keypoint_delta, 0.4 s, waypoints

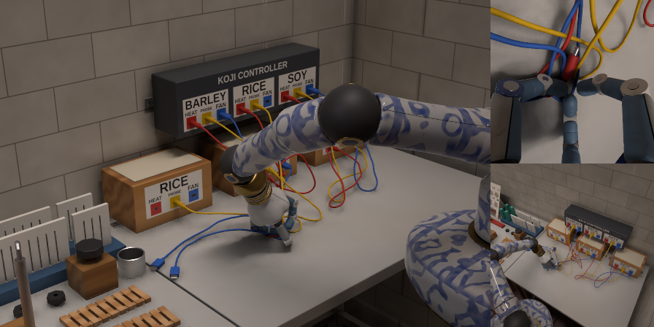R 78 739 1386, 39 82 41, 91 -28 -31, 10, tips 0 -14 133, 13 7 133, -10 2 130. Base. Camera 1548, -1 38 92, 100 1 0

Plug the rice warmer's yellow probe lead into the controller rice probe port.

R505503466503503495514498486t500498501i500500499m496506503 B500500500
